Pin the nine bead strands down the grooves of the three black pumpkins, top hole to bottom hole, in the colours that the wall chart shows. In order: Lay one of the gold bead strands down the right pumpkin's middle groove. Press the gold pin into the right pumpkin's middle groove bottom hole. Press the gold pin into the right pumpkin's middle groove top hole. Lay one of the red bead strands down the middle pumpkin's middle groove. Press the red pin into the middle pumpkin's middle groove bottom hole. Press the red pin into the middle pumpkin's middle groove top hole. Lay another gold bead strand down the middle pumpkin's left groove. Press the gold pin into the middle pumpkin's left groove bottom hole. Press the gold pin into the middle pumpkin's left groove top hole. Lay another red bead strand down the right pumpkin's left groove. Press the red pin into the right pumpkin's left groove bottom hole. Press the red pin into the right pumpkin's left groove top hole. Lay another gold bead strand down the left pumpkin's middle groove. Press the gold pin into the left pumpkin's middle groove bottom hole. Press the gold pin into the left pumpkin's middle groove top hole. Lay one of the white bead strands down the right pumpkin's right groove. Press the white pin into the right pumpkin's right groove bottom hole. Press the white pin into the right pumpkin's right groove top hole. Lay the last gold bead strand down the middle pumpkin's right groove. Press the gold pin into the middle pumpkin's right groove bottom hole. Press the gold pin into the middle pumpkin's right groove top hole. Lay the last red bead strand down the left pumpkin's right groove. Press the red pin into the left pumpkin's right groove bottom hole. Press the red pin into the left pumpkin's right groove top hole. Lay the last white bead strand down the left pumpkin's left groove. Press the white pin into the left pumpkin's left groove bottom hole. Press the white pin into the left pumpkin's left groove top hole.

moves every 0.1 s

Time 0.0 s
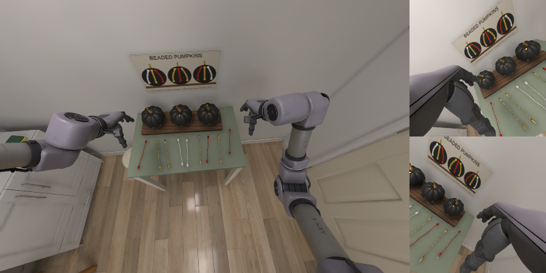C562 R548615329500600500491500600096t515488623i526605624m505606625r484606622l460602603e581629265 L426618317500600500509500400096t515512623i526395624m505394625r484394622l460398603e400512240 E495562

hold
E506498
E517494
E524491
E520492
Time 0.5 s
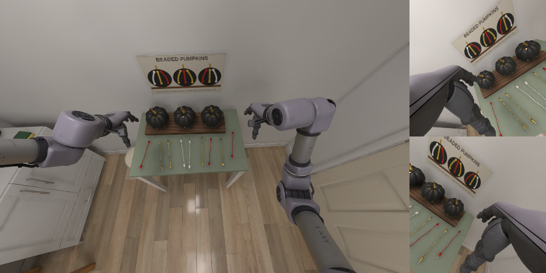C561 R545618329500600500495500600096t515488623i526605624m505606625r484606622l460602603e575633262 L423621322500600500505500400096t515512623i526395624m505394625r484394622l460398603e393515246 E497561

hold
hold
hold
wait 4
Lm500507500r500502500
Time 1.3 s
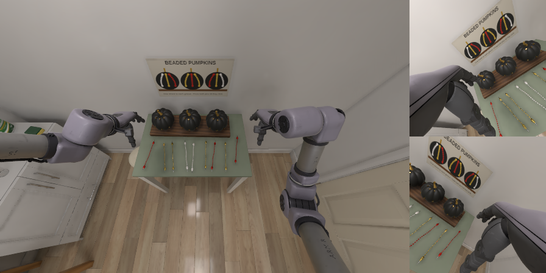C560 R558614327500600500499500600096t515488623i526605624m505606625r484606622l460602603e585629260 L435617325500600500501500400096t515512623i526395624m505394625r484394622l460398603e403512250 E500560

Lm500533494r502520501l502508504
Lm500555473r504552487l508536505
Li500501500m500551457r505562457l512560485
Lm500528460r503542447l510554458
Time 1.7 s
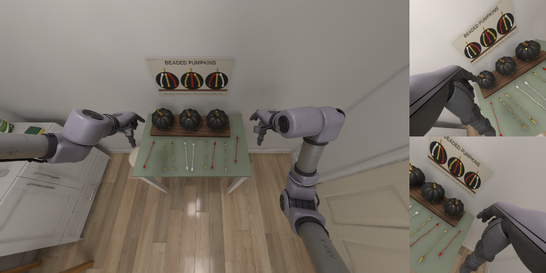C560 R558614327500600500499500600096t515488623i526605624m505606625r484606622l460602603e585629260 L435617325500600500501500400076t515512623i526395625m505448600r488446607l468436608e403512250 E500560

Lm500509478r500515460l505527455
Li500499500m500502492l501505473
Lm500501495r500500495l500499490
Lm500500496l500500496
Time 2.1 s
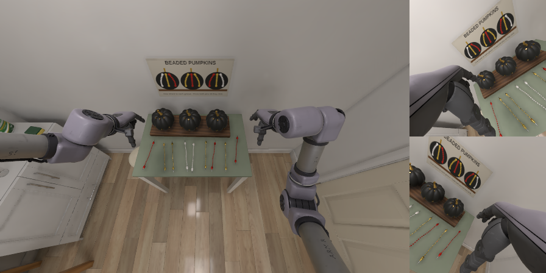C560 R558614327500600500499500600096t515488623i526605624m505606625r484606622l460602603e585629260 L435617325500600500501500400072t515512623i526394624m505457577r489461568l473463563e403512250 E500560

Rm500493500r500499500 Ll500499497
Rm500467494r502480500l502492504 Lr500500499
Rm500444473r504448487l508464505
Ri500499500m500449457r505438457l512440485
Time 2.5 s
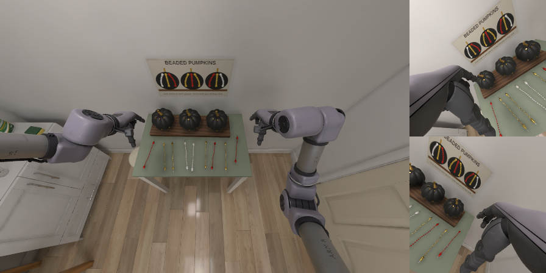C560 R558614327500600500499500600086t515488623i526605624m505572618r486582621l463590608e585629260 L435617325500600500501500400072t515512623i526395625m505456575r489460566l473462560e403512250 E500560

Rm500472460r503458447l510446458
Rm500492478r501485462l505473455
Ri500501500m500497492r500499484l501495473
Rm500499495r500500494l500501490
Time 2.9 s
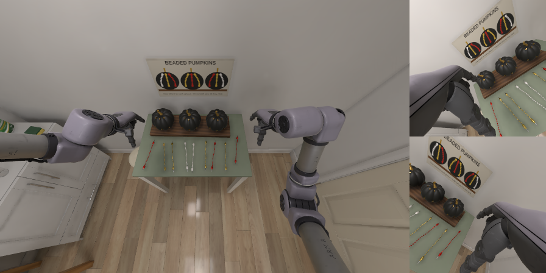C560 R558614327500600500499500600071t515488623i526605624m505544578r489540569l473537564e585629260 L435617325500600500501500400072t515512623i526395625m505456575r489460566l473462560e403512250 E500560

Rm500500496l500500496
Rl500501497 L500499500
L500498501501502499500
L501495501502503498500
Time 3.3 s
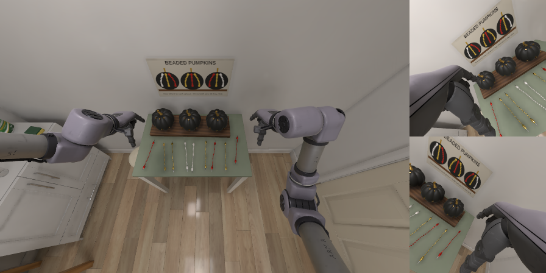C560 R558614327500600500499500600072t515488623i526605625m505544575r489540566l473538560e585629260 L435617325501600500500500400072t515512623i526395625m505456575r489460566l473462560e402512250 E500560

L501493501503505497500
L501490501503507496500
L500488501504508495500
L500486501506510495500
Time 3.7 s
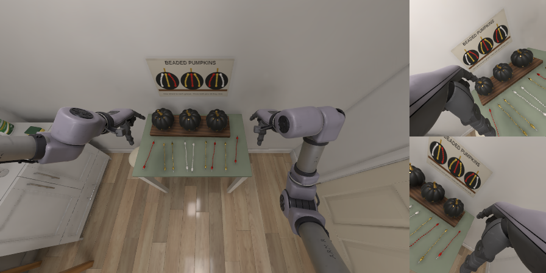C560 R558614327500600500499500600072t515488623i526605625m505544575r489540566l473538560e585629260 L436613325506600505490506401072t515512623i526395625m505456575r489460566l473462560e395514245 E500560

L500485500507511495500
L498484498508512495500
L497483496509514495500
L495484493510515496500
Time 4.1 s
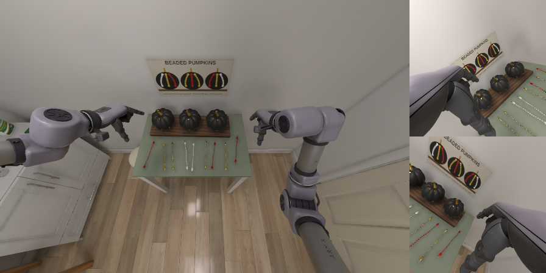C560 R558614327500600500499500600072t515488623i526605625m505544575r489540566l473538560e585629260 L436605325515598515473519406072t515512623i526395625m505456575r489460566l473462560e384522235 E500560

L494486491511515497500
L493489489512516498500
L492492487512516500500
L491496485513516501500
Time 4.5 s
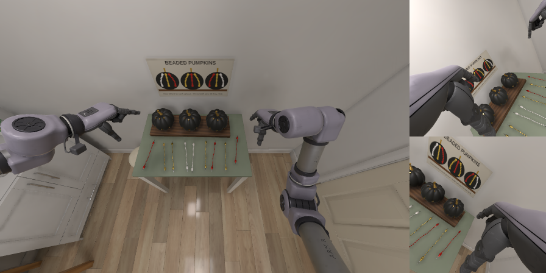C560 R558614327500600500499500600072t515488623i526605625m505544575r489540566l473538560e585629260 L433600321522593528452536420072t515512623i526395625m505456575r489460566l473462560e371538223 E500560

L490502485513515503500
L491508485513515504500
L491514486513514506500
L493520487512513507500
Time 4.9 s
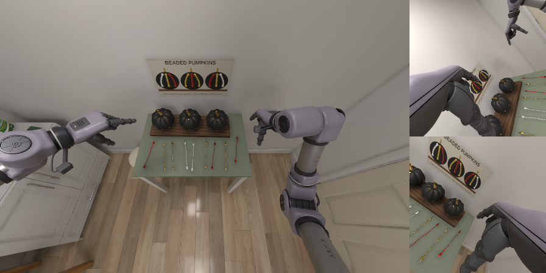C560 R558614327500600500499500600072t515488623i526605625m505544575r489540566l473538560e585629260 L430603315524588542433546441072t515512623i526395625m505456575r489460566l473462560e365562212 E500560

L495525489511512508500e501561485
L497528492510511509500e507560489
L500532495509509510500
L503535498507508511500
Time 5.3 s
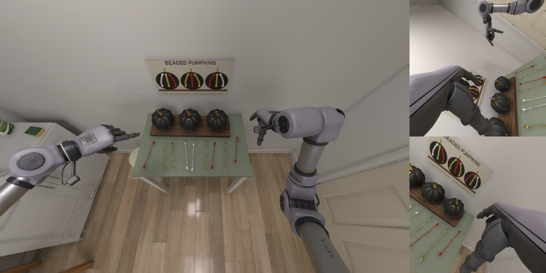C560 R558615327500600500499500600072t515488623i526605625m505544575r489540566l473538560e585629259 L428615312520583552419544461072t515512623i526395625m505456575r489460566l473462560e367590207 E500560

L506537501506508511500
L508537503505507511500
L511535505504505510500
L514535507503505510500
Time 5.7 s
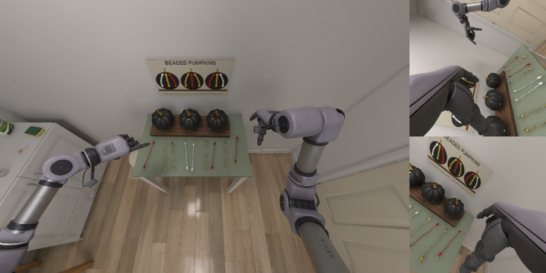C560 R558615327500600500499500600072t515488623i526605625m505544575r489540566l473538560e585629259 L431631313512581558409533473072t515512623i526395625m505456575r489460566l473462560e378614208 E500560

L517533508502505509500
L518530508501504509500
L518526508500504508500
L519523508499504507500
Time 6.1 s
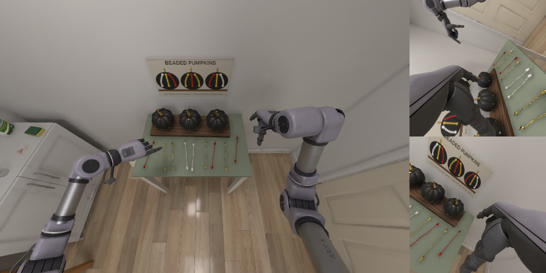C560 R558615327500600500499500600072t515488623i526605625m505544575r489540566l473538560e585629259 L439645317505581559404521480072t515512623i526395625m505456575r489460566l473462560e393630214 E500560

L519520508499503506500
L518516506499502505500
L516514505499503505500
L514511505499503504500
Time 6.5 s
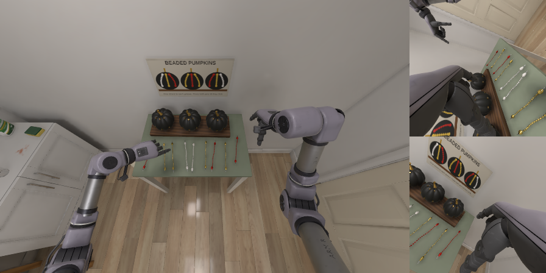C560 R558615327500600500499500600072t515488623i526605625m505544575r489540566l473538560e585629259 L447653320501582558402512485072t515512623i526395625m505456575r489460566l473462560e405638219 E500560

L511508504499502503500
L508505503499501502500
L505504501
hold
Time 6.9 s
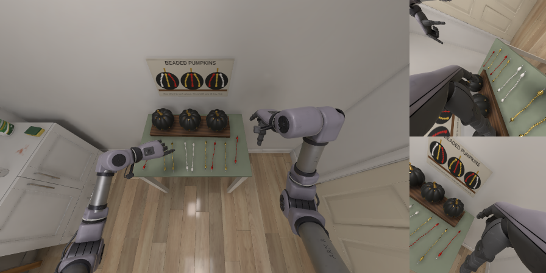C560 R558615327500600500499500600072t515488623i526605625m505544575r489540566l473538560e585629259 L450656321500582557401509487072t515512623i526395625m505456575r489460566l473462560e410641221 E500560

L500500500
hold
hold
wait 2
R500500500500501501500
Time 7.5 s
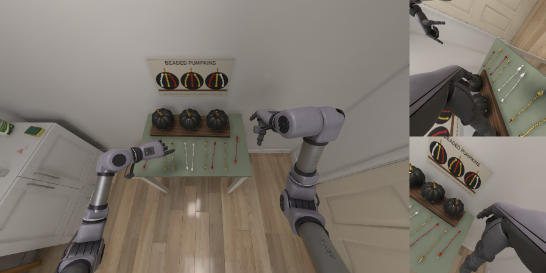C560 R558615327500600500499500600072t515488623i526605625m505544575r489540566l473538560e585629259 L451656321500583557401509487072t515512623i526395625m505456575r489460566l473462560e410641221 E500560

R499501500500503503500
R498502501500504504500
R497503501500505506500
R496503502500507508500
